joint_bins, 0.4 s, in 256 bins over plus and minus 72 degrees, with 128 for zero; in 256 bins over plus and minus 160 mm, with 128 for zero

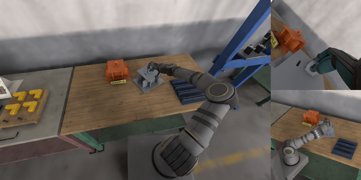R joints 54 60 61 91 -157 -10 98, 645 16 128, 36 26 -90, 78 45 44, 0, tips 13 37 103, 19 41 104, 5 39 103. Torso joints 581. Base. Camera 16 155 695, 61 -3 -79, -5 -100 0

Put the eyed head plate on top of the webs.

127 129 126 128 138 128 118 0 128 128 128 128 128 128 128 128 128 128 128 128 128
